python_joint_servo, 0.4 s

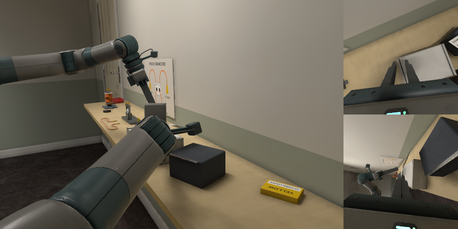R joints 48 59 -52 113 -59 26 41, 630 -147 151, 42 90 -15, -9 -13 -99, 0. L joints 94 31 -84 95 78 -84 -130, 720 119 140, 35 -9 -93, -26 -97 -1, 30. Torso joints 591. Base. Camera 370 -809 336, 40 89 -21, 91 -42 -4
right.servo_j([0.830, 1.032, -0.902, 1.971, -1.027, 0.450, 0.720])
right.gripper.move(0.000)
left.servo_j([1.637, 0.535, -1.459, 1.659, 1.353, -1.473, -2.275])
left.gripper.move(0.030)
torso.move(0.591)
base.move(0.000, 0.000, 0.000)

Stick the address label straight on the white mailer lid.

right.servo_j([1.044, 1.011, -1.239, 2.095, -1.662, 0.146, 1.407])
left.servo_j([1.638, 0.535, -1.458, 1.659, 1.354, -1.474, -2.275])
torso.move(0.589)
